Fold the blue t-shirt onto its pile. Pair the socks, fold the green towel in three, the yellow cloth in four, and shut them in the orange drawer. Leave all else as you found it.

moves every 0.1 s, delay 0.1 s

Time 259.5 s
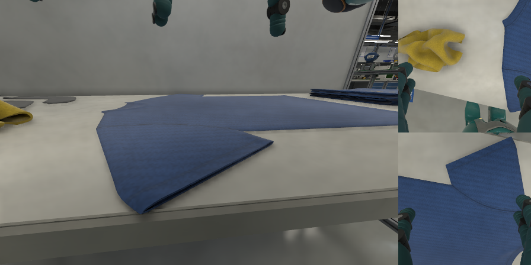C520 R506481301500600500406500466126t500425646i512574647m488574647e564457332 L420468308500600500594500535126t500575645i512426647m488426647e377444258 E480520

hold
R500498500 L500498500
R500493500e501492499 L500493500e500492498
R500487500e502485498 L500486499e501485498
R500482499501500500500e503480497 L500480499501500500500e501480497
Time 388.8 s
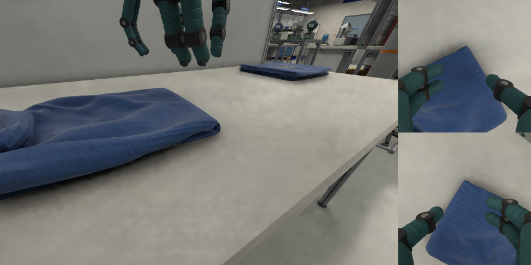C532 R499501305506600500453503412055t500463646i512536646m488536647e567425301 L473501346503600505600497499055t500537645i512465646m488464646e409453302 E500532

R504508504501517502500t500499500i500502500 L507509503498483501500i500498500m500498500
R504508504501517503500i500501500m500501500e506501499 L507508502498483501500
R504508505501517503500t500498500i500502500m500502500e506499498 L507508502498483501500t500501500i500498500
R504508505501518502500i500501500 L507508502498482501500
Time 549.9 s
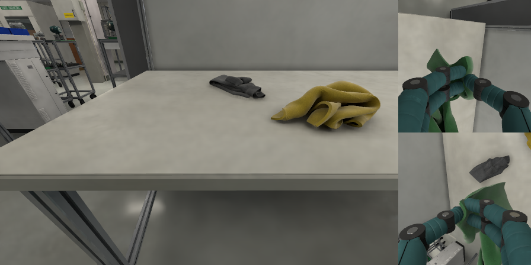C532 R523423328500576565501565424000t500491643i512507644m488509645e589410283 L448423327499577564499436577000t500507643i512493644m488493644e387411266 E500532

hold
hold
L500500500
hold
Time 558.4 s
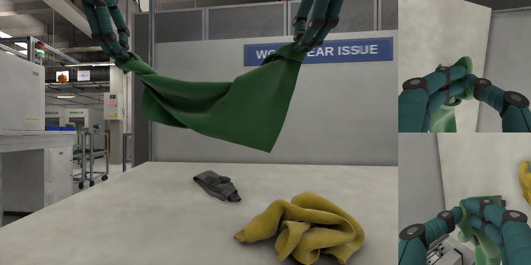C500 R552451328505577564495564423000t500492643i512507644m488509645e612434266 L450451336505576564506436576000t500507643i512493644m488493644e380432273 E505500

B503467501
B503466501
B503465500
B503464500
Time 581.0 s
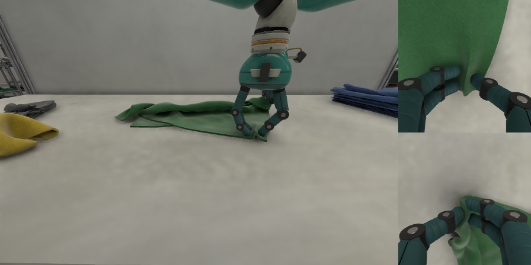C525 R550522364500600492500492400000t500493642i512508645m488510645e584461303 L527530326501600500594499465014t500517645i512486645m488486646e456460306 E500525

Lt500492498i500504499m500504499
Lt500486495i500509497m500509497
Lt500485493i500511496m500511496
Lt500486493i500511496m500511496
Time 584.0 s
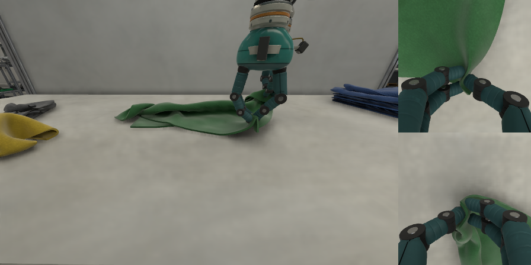C525 R549516364501600493500493400000t500493642i512508645m488510645e585457303 L524521325500600500592500460000t500507642i512492644m488493644e453455306 E500525

R498487498 L495483499500503500500
R498487498502500500500 L493482499502506501500
R496486498504499500500 L491481498503508501500
R495483497505499500500 L489480498504509501500
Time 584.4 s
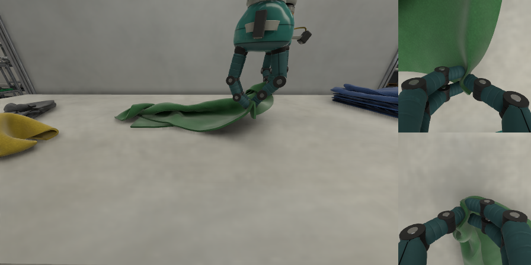C525 R548511363501600496500496400000t500493642i512508645m488510645e586454302 L521513324499600502589502454000t500507642i512492644m488493644e450450306 E500525

R494481496505500500500 L486479499504510501500
R492480496505500500500 L484477499503510501500
R491479496505500500500 L483476499503510501500
R490477495505500501500 L482476499504510501500
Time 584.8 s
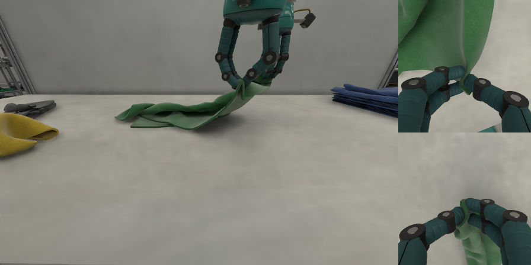C525 R545502362501600504500504400000t500493642i512508645m488510645e589450300 L515503324499600508581505441000t500507642i512492644m488493644e444444305 E500525

R490476494504500501500 L481475499504509501500
R491475494504500500500e501484497 L480474499503509501500
R490474494505500500500 L479474499503510502500
R490474494505500500500 L480474499504510502500
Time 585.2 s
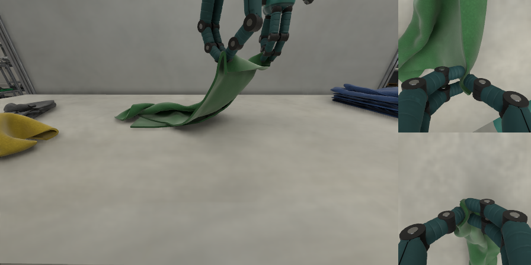C525 R541491359500599511500511401000t500493642i512508645m488510645e590444299 L506492323499599514571510431000t500506642i512492644m488493644e435438304 E500525

R490474494505500500500 L480473500504510501500
R491475493504500500500 L481474500503510501500
R491474493505500500500 L482475500504509502500
R492475493506500500500 L484474500505508502500e485484490
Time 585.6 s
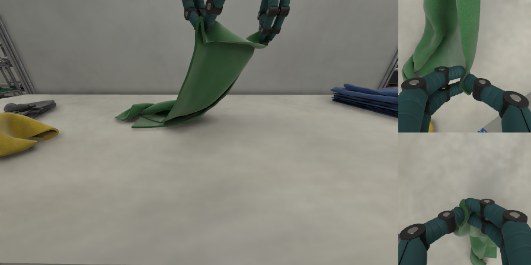C525 R536480356500598519500519402000t500493642i512508645m488510645e590439297 L497480323500598520560516421000t500506642i512492644m488494644e426432301 E500525

R493475492507500500500 L484474500506508503500
R492474491507500500500 L482473502507508504500
R491473490507500500500e501484493 L482473503508508504500
R491474489507500500500 L482474504508508504500
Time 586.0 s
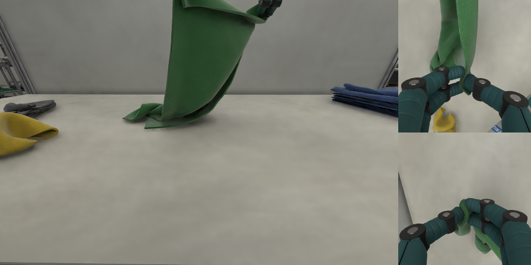C525 R532467352500595530500530405000t500493642i512508645m488509645e591432294 L489467324498595531547528417000t500506642i512492644m488494644e418424295 E500525

R492473489507500500500 L482473504507508504500
R492473489507500500500 L482473505507508504500
R492473488508500500500 L483473506507508504500
R492473488508500500500 L484472506508508503500
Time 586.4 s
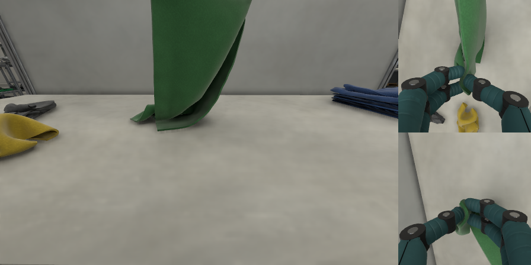C525 R529456348500592540500540408000t500493642i512507645m488509645e591428292 L482457326497592540536538415000t500506642i512492644m488494644e413421292 E500525

R493471488507500500500 L485471506508508503500
R494472489507500500500 L487472506507508504500
R495472490507500500500e498485491 L489472506507508504500
R497472491507500500500 L491473506508508504500
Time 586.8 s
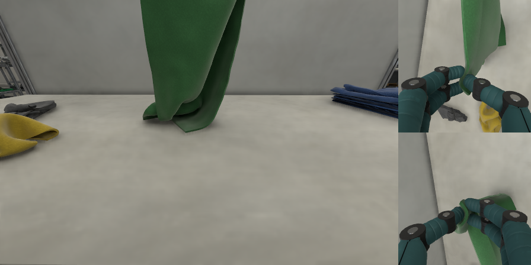C525 R526444343500587550500550413000t500493642i512507645m488509645e590423289 L476444328498586550523549416000t500506642i512492644m488494644e408418287 E500525

R498472492508500500500 L493473504508508504500
R499472493509500500500m500480490 L495472503509505503500e496489490
R500472494509500499500 L497472504509503502500
R501473494509500499500 L498473504509502502500i500520490
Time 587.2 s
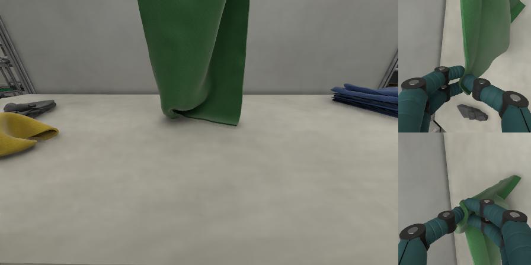C525 R525431340500580561500561420000t500493642i512507644m488509645e590417285 L473432330499579561513561421000t500506642i512492644m488494644e406415284 E500525

R500473495510500500500 L497473504510502502500
R500473495510500500500 L498473503510502502500
R500472495509500500500 L498472503510502502500
R500472495509500500500 L498473503510502503500
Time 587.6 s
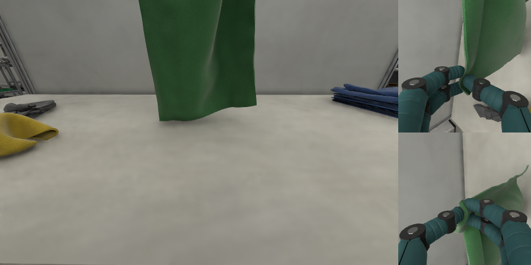C525 R526419338500570571500571430000t500493643i512507644m488509644e590413282 L472419332499570572508571431000t500506642i512492645m488494644e406411281 E500525

R500473496510500500500 L498472503510502503500
R500473496510500499500e499490491 L498472503510502502500
R500472497510500499500e499490491 L499472503510502502500
R500472497510500500500e498491493 L499472503509502502500
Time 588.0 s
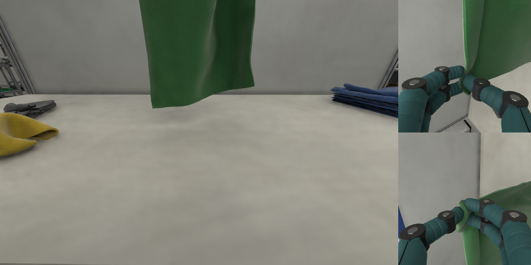C525 R526406336500559581501581441000t500492643i512507644m488508644e589409279 L471407334499558581504581442000t500506642i512492645m488494644e407408278 E500525

R500474498509500500500 L499474502509502502500
R500484499506500500500 L499485501506501502500m500519490
L499495501
hold
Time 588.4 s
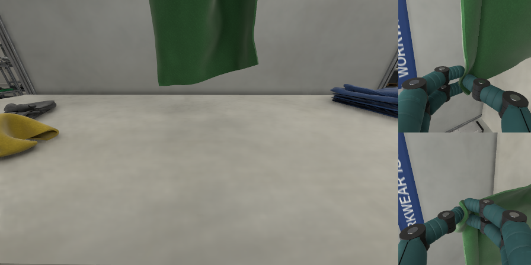C525 R525398336500550587500587450000t500492643i512507644m488508644e589406277 L471398335499550587500587450000t500506642i512492645m488494644e407406277 E500525

hold
hold
hold
E500498
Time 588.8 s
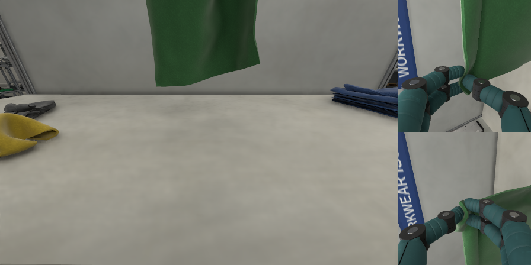C525 R525398336500550587500587450000t500492643i512507644m488508644e589406277 L471398335499550587500587450000t500506642i512492645m488494644e407406277 E500525

E500481
L500500500 E500453
E500425
E500413
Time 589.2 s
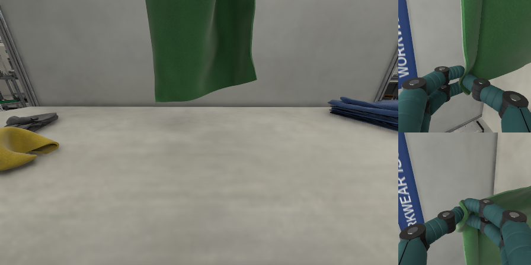C516 R525401335500550587500587450000t500492643i512507644m488508644e589409276 L471402334499550587500587450000t500506642i512492645m488494644e407409276 E500516

E500423
E500450
hold
hold
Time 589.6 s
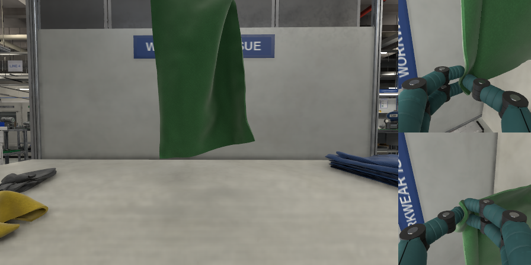C501 R525406336500550587500587450000t500492643i512507644m488508644e589415277 L471407335499550587500587450000t500506642i512492645m488494644e407415276 E500501

hold
hold
hold
hold
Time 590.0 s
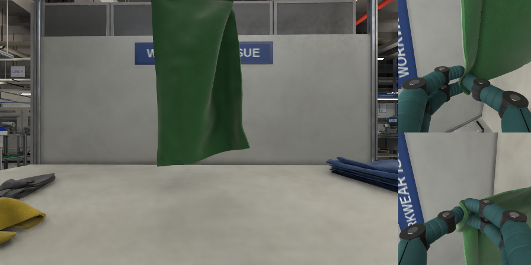C500 R525407336500550587500587450000t500492643i512507644m488508644e589415277 L471407335499550587500587450000t500506642i512492645m488494644e407415276 E500500

hold
hold
hold
hold
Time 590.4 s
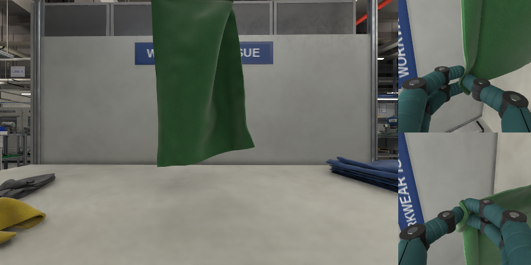C500 R525407336500550587501587450000t500492643i512507644m488508644e589415277 L471407335499550587500587450000t500506642i512492645m488494644e407415276 E500500

hold
hold
hold
hold
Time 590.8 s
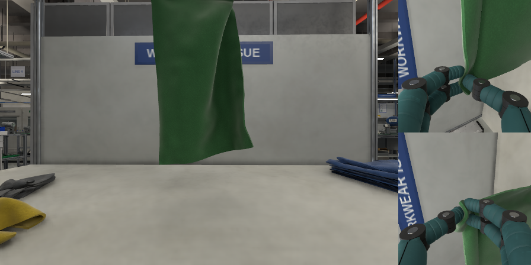C500 R525407336500550587501587450000t500492643i512507644m488508644e589415277 L471407335499550587500587450000t500506642i512492645m488494644e407415276 E500500

hold
hold
hold
hold
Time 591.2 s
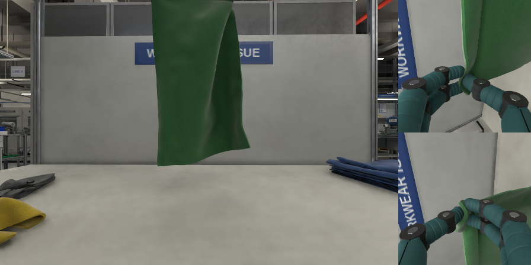C500 R525407336500550587501587450000t500492643i512507644m488508644e589415277 L471407335499550587500587450000t500506642i512492645m488494644e407415276 E500500

hold
hold
hold
hold
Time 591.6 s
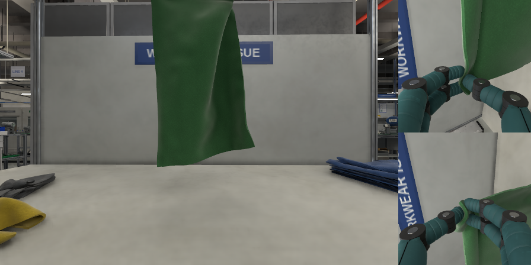C500 R525407336500550587501587450000t500492643i512507644m488508644e589415277 L471407335499550587500587450000t500506642i512492645m488494644e407415276 E500500

hold
hold
hold
hold
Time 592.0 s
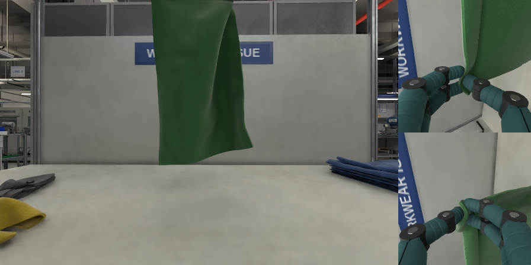C500 R525407336500550587501587450000t500492643i512507644m488508644e589415277 L471407335499550587500587450000t500506642i512492645m488494644e407415276 E500500

hold
hold
hold
hold
